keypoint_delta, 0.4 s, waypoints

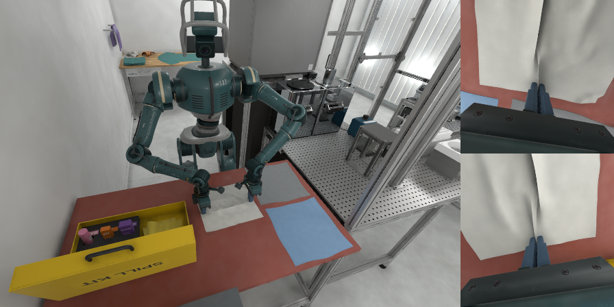R -97 829 646, 0 100 -1, 34 -1 -94, 3. L 131 829 727, 0 100 -1, -33 1 94, 3. Base. Camera 843, 2 60 80, 100 -4 0

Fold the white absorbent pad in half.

R500492500497499504500499496 L500491500499501505502501496
